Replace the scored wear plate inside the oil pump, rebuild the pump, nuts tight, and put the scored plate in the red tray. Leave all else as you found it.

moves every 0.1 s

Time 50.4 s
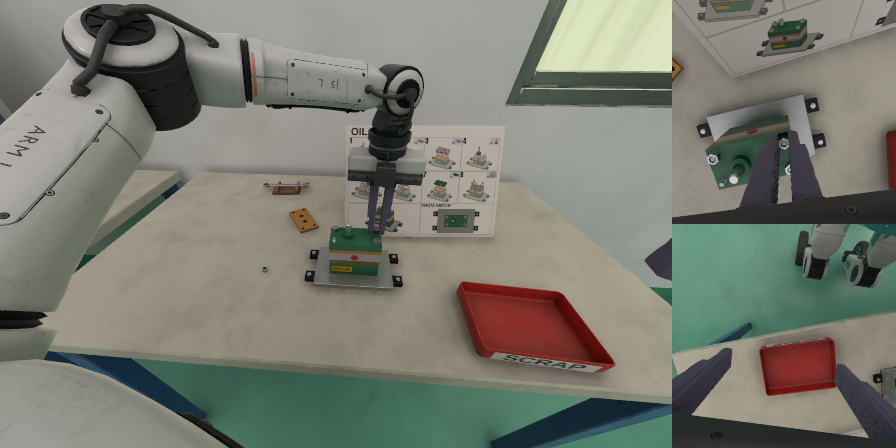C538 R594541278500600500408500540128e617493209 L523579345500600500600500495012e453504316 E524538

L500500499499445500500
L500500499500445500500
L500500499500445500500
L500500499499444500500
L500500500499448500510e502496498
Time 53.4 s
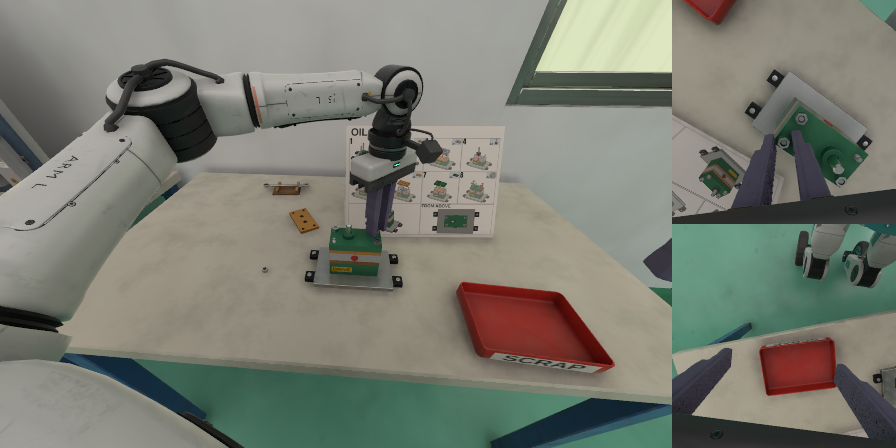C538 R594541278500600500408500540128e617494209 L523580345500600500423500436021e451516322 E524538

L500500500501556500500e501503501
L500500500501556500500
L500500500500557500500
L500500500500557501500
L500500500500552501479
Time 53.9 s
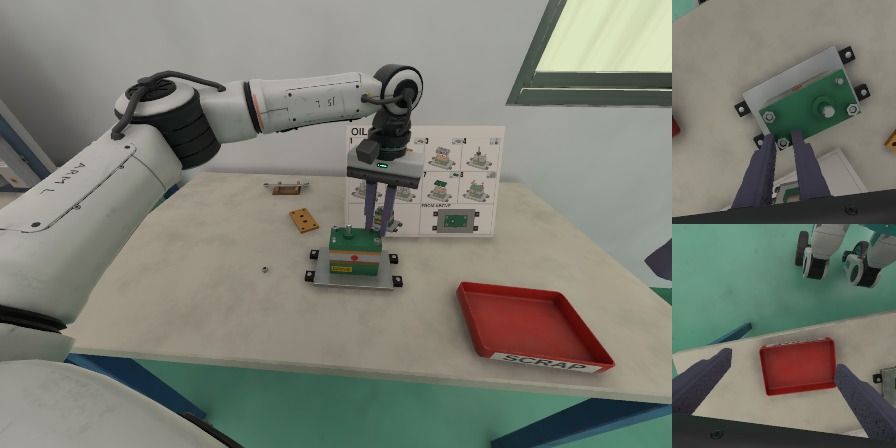C538 R594541278500600500408500540128e617493209 L523579345500600500413500548021e451519322 E524538

L500500500500532500500
L500500500500511500500
hold
hold
hold
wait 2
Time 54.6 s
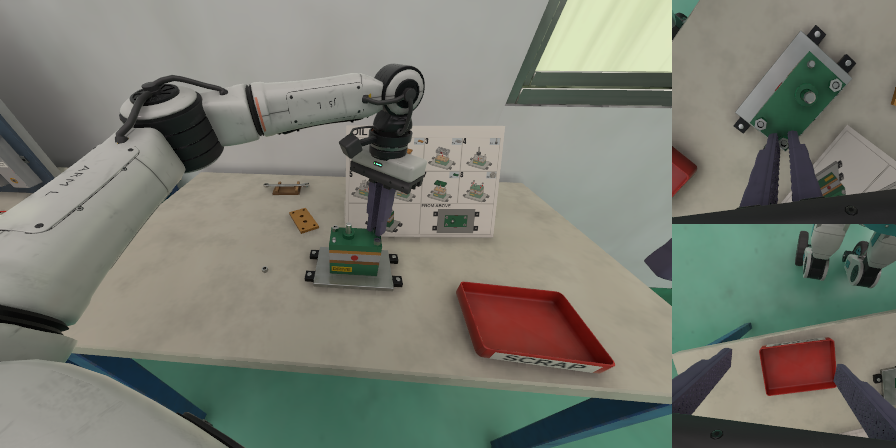C538 R594541278500600500408500540128e617493209 L523579345500600500430500571012e452520323 E524538

L500500500500476500500e499496499
L500500500500452500500
L500500500500444500500
L500500500500443500500e499494498
L500500500500443500500
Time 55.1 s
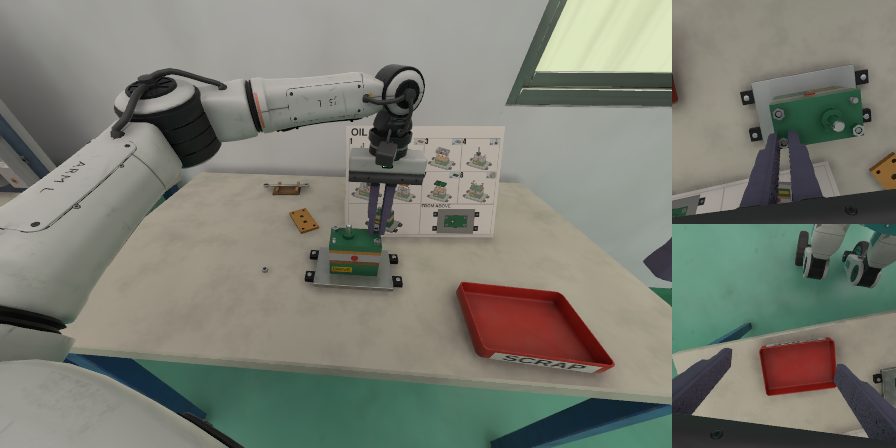C538 R594541278500600500408500540128e617494209 L523580345500600500400500499012e452517322 E524538

L499500500500444500500
L499500500500444500500e499491497
L499500500500443500500
L499500500500443500500
L499500500500444500500
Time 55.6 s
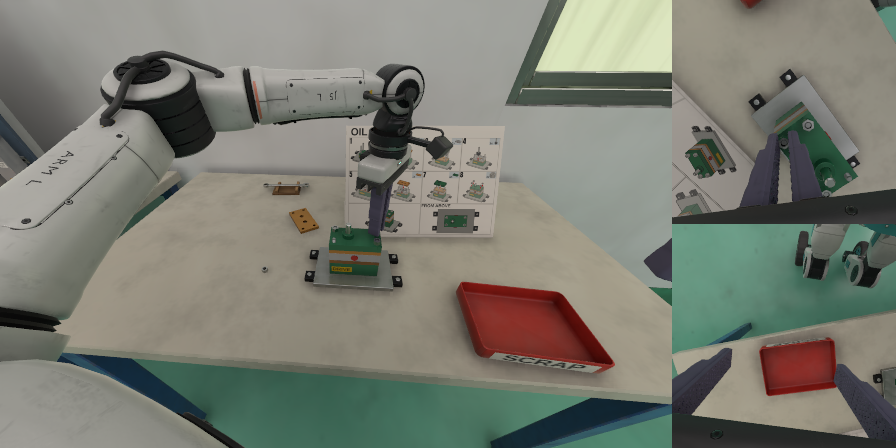C538 R594541278500600500408500540128e617494209 L523579345500600500445500416012e452514321 E524538

L499500500500444500500
L499500500500443500500
L499500500500443500500
L499500500500444500500e501490496
L499500500500444500500
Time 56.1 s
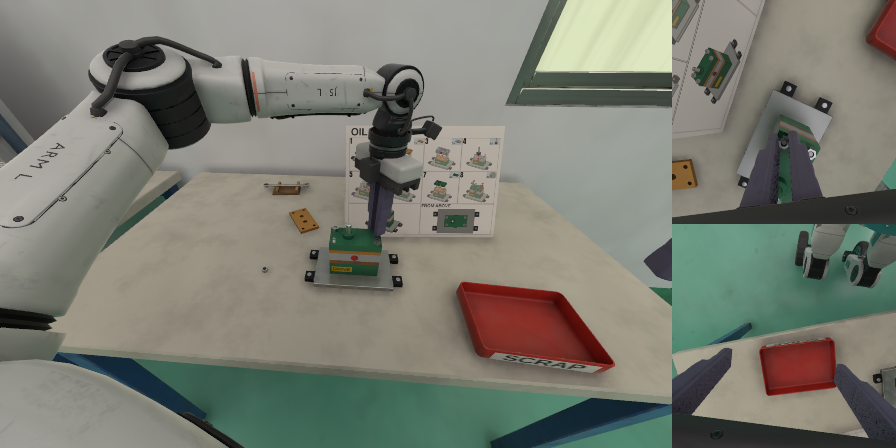C538 R594541278500600500408500540128e617494209 L523579345500600500558500418012e452510319 E524538

L499500500500443500500
L499500500500443500500
L499500500500443500500
L500500500500444500500e504488494
L500500500499444500500
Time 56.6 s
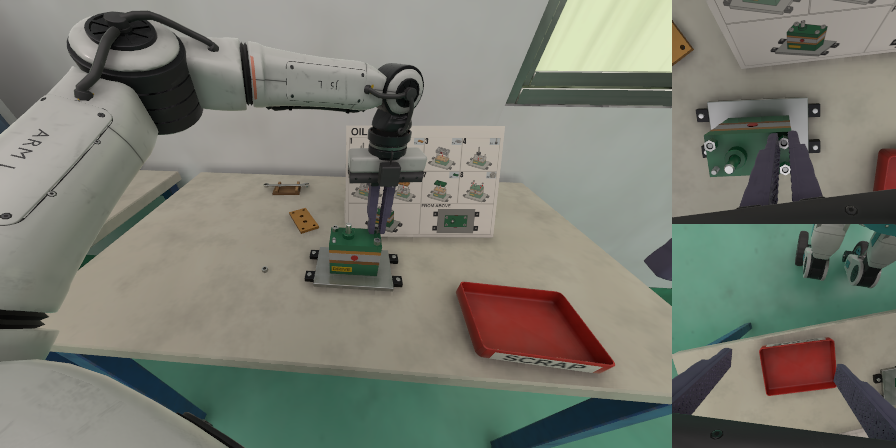C538 R594541278500600500408500540128e617493209 L523579345500600500599500514012e453505317 E524538

L500500500499443500500
L500500500500443500500
L500500500500444501500
L500500500500448501510
L500500500500468500509
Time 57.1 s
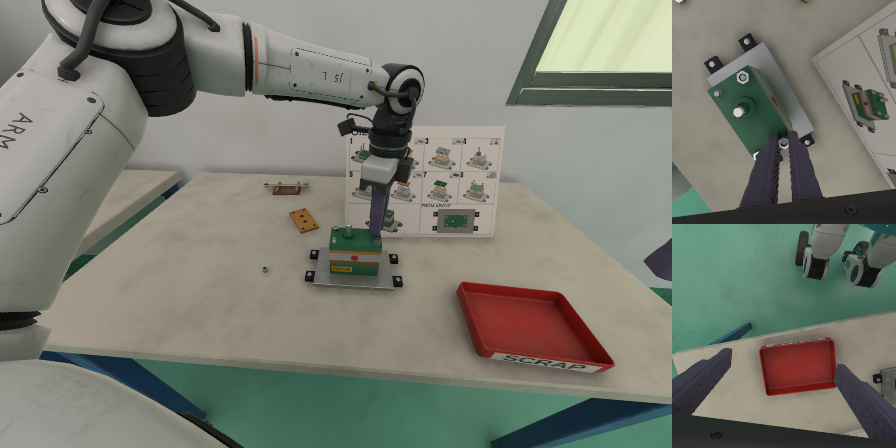C538 R594541278500600500408500540128e617494209 L523579345500600500545500590012e455500314 E524538

L500500500500489500500
hold
L500500500500504500500
L500500500500525500500
L500500500500546500500
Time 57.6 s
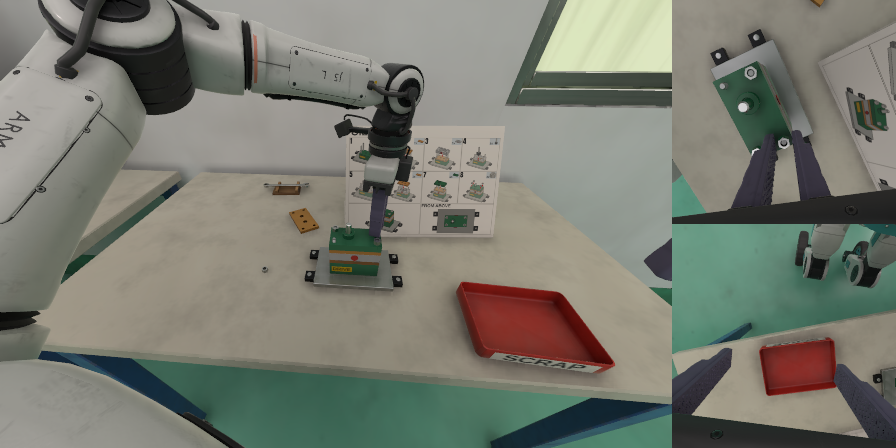C538 R594541278500600500408500540128e617494209 L523579345500600500534500594021e455500314 E524538

L500500500500555500500e497508505
L500500500500556500500
L500500500500556500500
L500500501501557500500
L499501500501557500500
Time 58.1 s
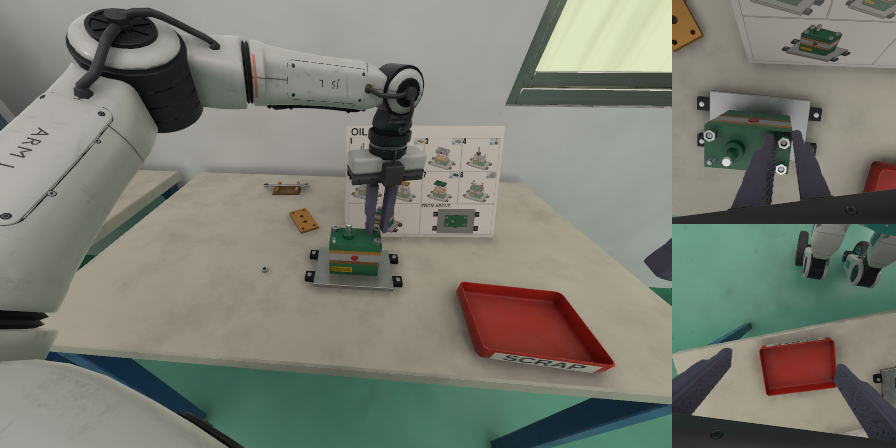C538 R594541278500600500408500540128e617494209 L523579345500600500600500506021e453506317 E524538

L500501500500556500500
L500500500500556500500e500506503
L500500500500557500500
L500500500500557500500
L500500500500556500500
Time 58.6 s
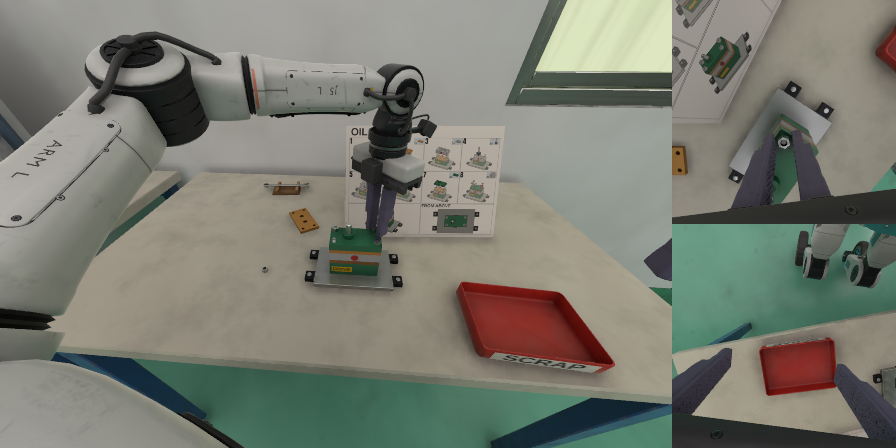C538 R594541278500600500408500540128e617494209 L523579345500600500551500414021e452510320 E524538

L500500500500556500500
L500500500500557500500
L500500500500557500500e499505502
L500500500500556500500
L500500499500556500500
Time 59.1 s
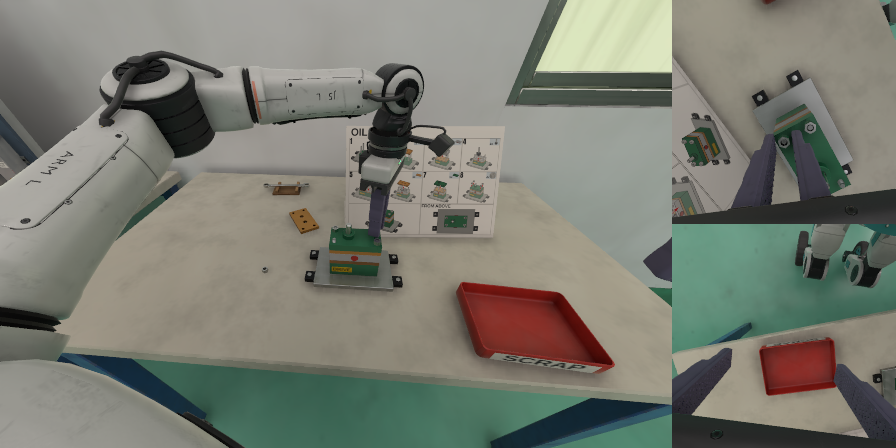C538 R594541278500600500408500540128e617494209 L523579345500600500448500415021e452514321 E524538

L500501500500557500500
L500500500500557500500
L500500500500556500500e500504501
L500500500500556500500
L500500501500557500500
